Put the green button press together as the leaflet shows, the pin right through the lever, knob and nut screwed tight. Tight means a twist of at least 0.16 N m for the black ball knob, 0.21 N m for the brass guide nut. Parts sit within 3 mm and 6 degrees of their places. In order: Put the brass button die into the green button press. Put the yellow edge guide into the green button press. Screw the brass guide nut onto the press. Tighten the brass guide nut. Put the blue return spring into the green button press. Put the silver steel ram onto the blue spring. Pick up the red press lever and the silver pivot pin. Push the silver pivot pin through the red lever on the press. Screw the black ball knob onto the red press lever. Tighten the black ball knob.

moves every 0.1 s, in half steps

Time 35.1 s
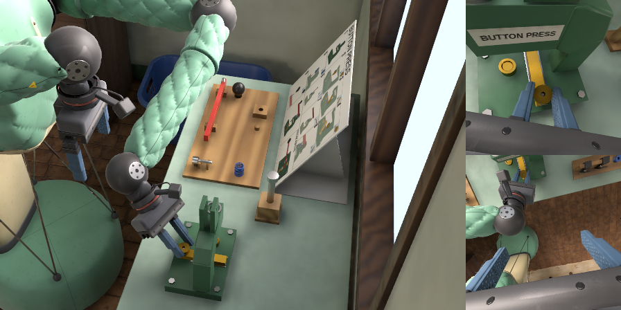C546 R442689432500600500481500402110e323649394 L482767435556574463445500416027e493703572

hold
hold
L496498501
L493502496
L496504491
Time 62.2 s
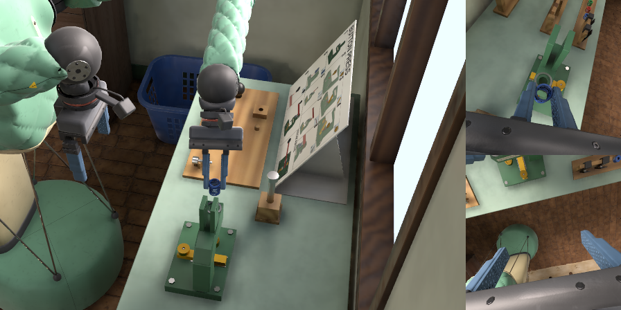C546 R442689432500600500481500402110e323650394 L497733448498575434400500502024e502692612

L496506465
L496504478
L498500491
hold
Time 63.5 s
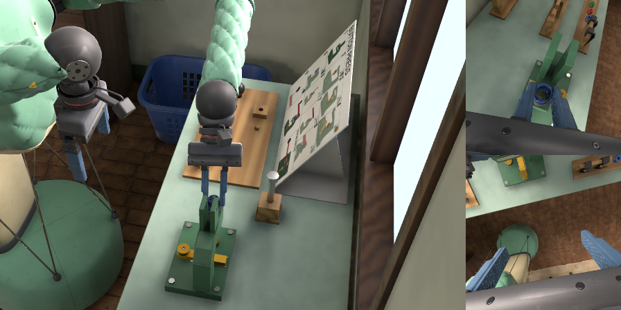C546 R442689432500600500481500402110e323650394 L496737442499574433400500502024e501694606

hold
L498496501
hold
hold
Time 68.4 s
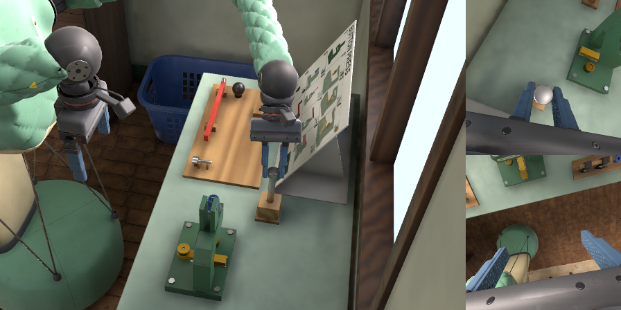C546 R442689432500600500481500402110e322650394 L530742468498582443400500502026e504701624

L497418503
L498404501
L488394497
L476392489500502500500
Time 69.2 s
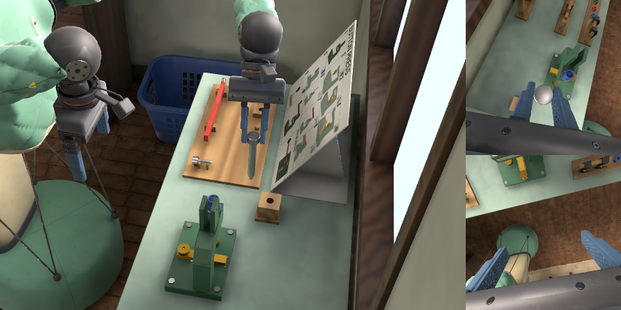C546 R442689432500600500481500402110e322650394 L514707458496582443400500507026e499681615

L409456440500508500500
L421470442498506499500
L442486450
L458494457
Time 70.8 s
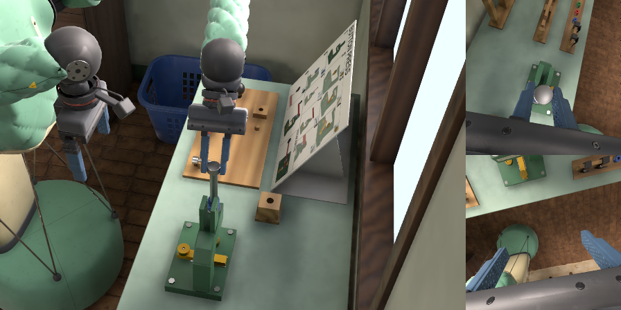C546 R442689432500600500481500402110e323650394 L496713442493582443401499512026e497681599

L499558504500500500500
L499558504
L497556503e506530487
L497552503
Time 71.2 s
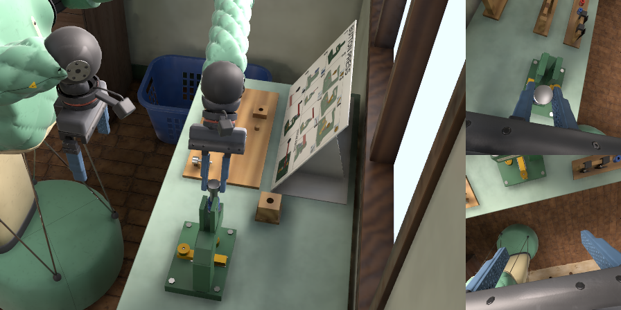C546 R442689432500600500481500402110e323650394 L496725442493582443401499511026e499687600

L497540503
L497530503
L497520503
L499512504
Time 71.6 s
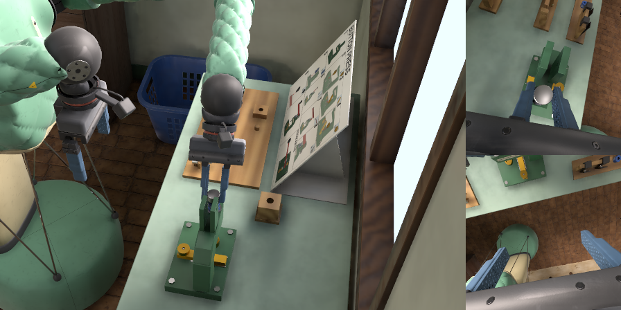C546 R442689432500600500481500402110e323650394 L496733442493582443401499511026e499690600

hold
hold
hold
L498498501502500501512
hold
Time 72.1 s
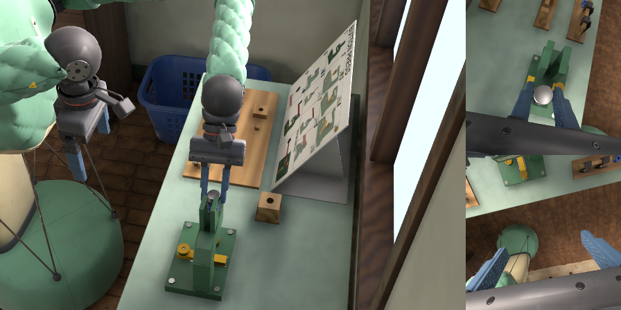C546 R442689432500600500481500402110e323650394 L496733442493582443401499511029e500690600

hold
hold
hold
L498490506
R499498504500500500460 L500482513
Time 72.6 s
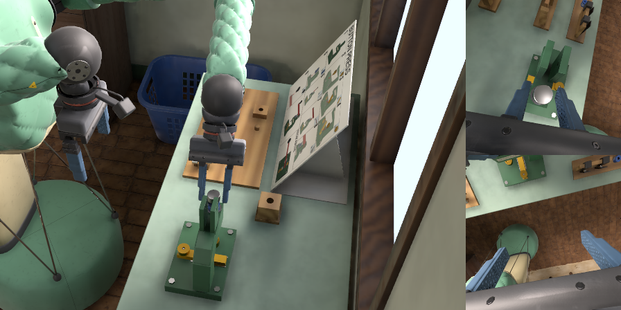C546 R442689432500600500481500402110e323650394 L496733442493582444401499511038e499690600

R502506513500500500460 L500478527498500499500
R509518526500500500460 L501478546
R521536548500500500460 L502488571496502501500
R533552566500500500462 L500500592496502501488
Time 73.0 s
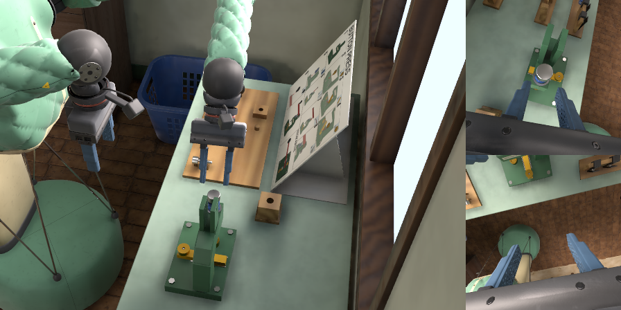C546 R446695439500600500481500402061e326647395 L497730454492581442401499512038e501689610

R541568581 L502514609494502500500
R546578591 L499522618493502502500e511532614
R548580593 L498528622493504502500e505536618
R546580593501500498500 L495530624493504502500
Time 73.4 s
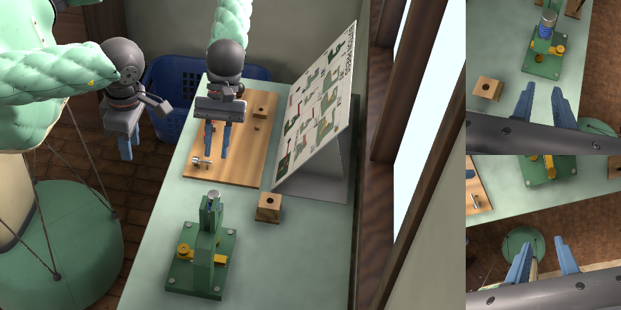C546 R456712457499600500481500402035e342637401 L497735478491578438401500514026e503694635

R546582593 L495532624493504502500
R546582593 L497530624494502500500
R546578591 L498528622494502500500e478544617
R546580593 L497528624493504502500e471546621
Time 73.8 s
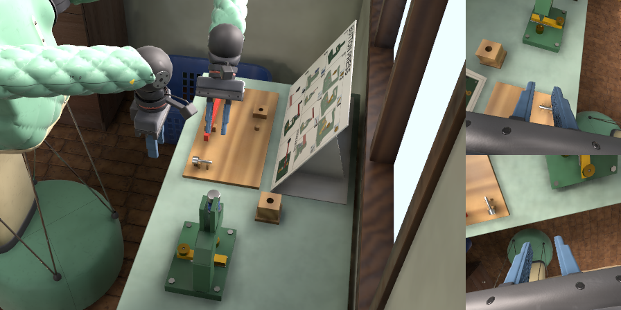C546 R466730476499600500480499402035e365628410 L496742504490575434401500515026e499703663

R546578591 L496528620495504503500
R548580593 L498530622493502502500
R547578589 L497528616494502500500
R544576586e638530542 L497526616494504500500e445546609
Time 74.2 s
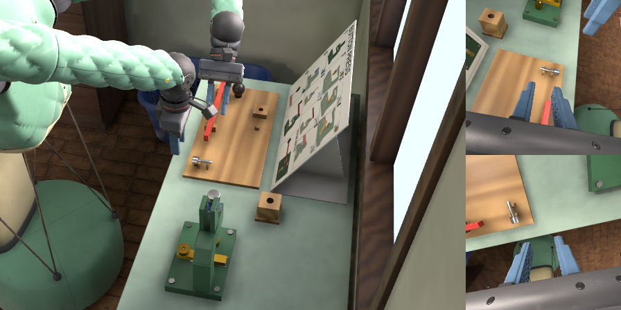C546 R475745493499600500480500402035e392623424 L496748526488571431401500517026e490712689

R538572576e629566508 L498528614496504501500e440542605
R532570561e616590488 L498530614495502503500e432544605
R524552540e585584479 L497532597495502503500e437540588
R512534522e557572477 L495530580496502501500
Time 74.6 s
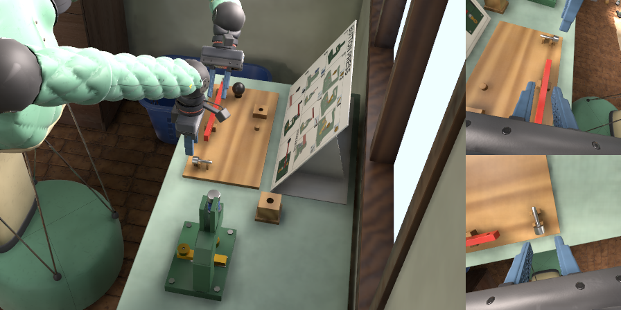C546 R482759506499600500480499402035e413637423 L496755550486568428402499518026e476720712

R504516509e532546482 L495526553
Re519526493 L497520530498502499500
L499510510
hold
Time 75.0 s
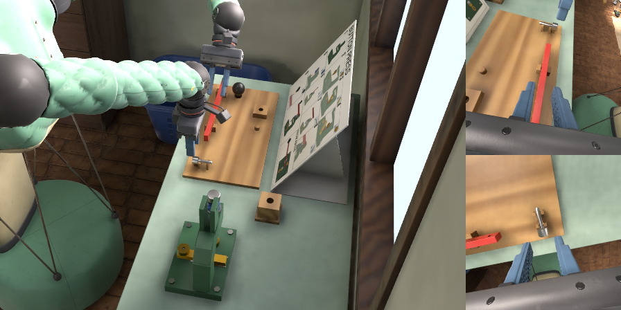C546 R482762508500600500481500402035e416642421 L496759558485567427402500520026e469723719

L499498498
hold
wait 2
R496496499
R495496496 L497498495
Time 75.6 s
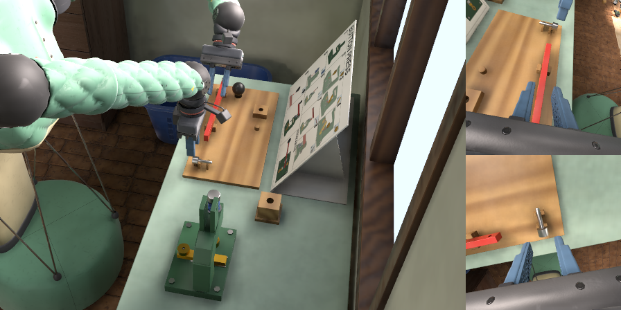C546 R482762508500600500481500402035e416642421 L496760558485567427402500520026e469723719

R495496496
hold
hold
R498512499e522532490 L497504495
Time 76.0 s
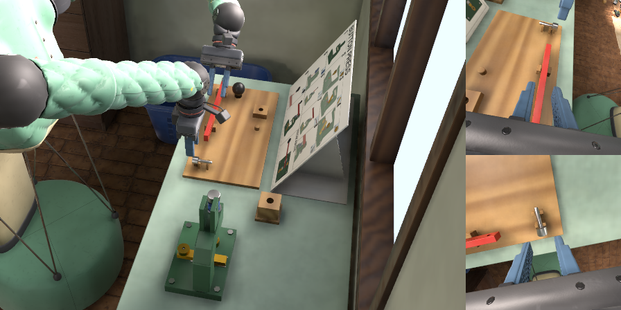C546 R482761508500600500481500402035e415642421 L496760557485567427402500520026e470723718

R500528500e532558476 L495512488
R501544498e539582468 L495526482
R501552498e537576473 L495534482
R499542498e529548492 L495536488
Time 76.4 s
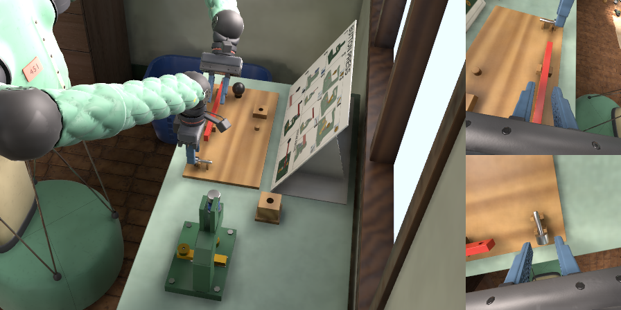C546 R483770508500600500481500402035e421655415 L496765554485567427402500520026e471725716

R498524501e522524502 L496532493
R496508501 L495522496
L496514499
hold
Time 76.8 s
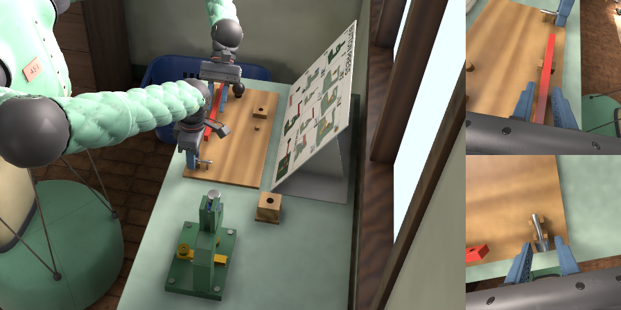C546 R482774508500600500481500402035e422657415 L495771554485567427402500520026e472728715

hold
R500498500500502500466 L499498498500500500474
hold
hold
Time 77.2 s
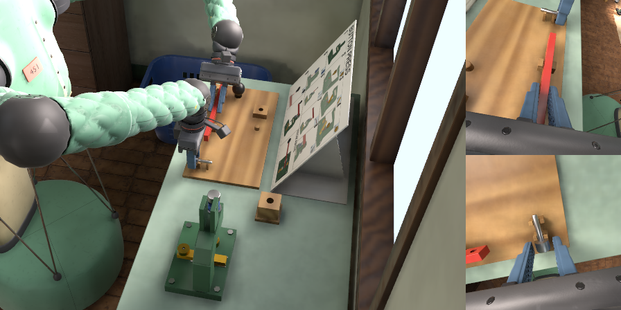C546 R483774508500600500480500402030e423657415 L495771553485567427402500520015e472728715

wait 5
L498496501
hold
hold
hold
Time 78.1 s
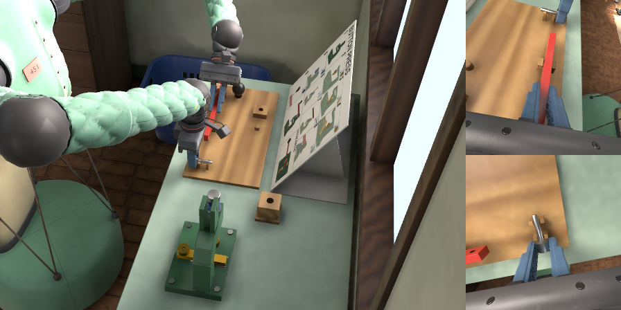C546 R483774508500600500480500402019e423657415 L495771554485567427402500520012e472728716

R496492499 L498492499
R496484499 L498482499
R498470499 L498464499
R497456497 L497446495
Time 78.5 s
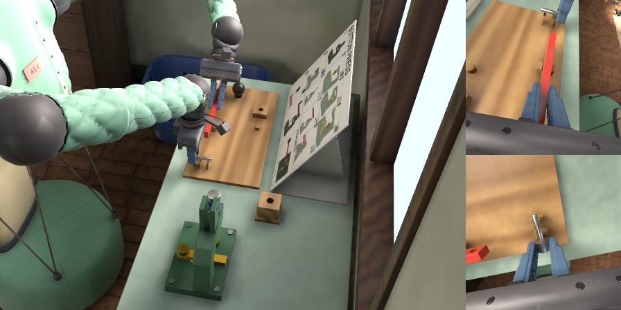C546 R483771508500600500480500402019e421655415 L495768554485567427402500520012e472727716

R496442486 L499428483
R494434471502500499500e462496474 L500422465e532470463
R492430450504500499500e441506453 L502424436e548466441
R490434428504500499500e429516444 L502432413e559468419
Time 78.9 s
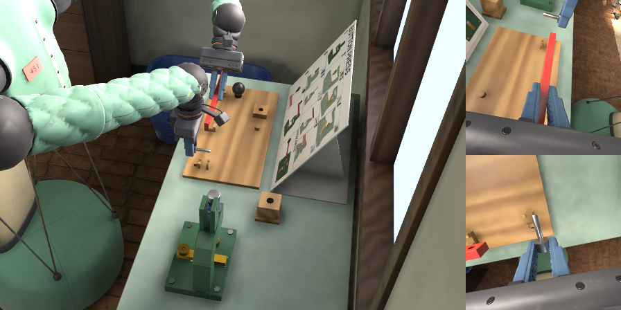C546 R482758502500600501480501402019e410653409 L496754547485567427402500520012e477720709

R488438407506500500500 L501436396
R486442398506500500500 L502438392
R483444393506500500500 L503440390e559466390
R485444394505500497500 L503440390
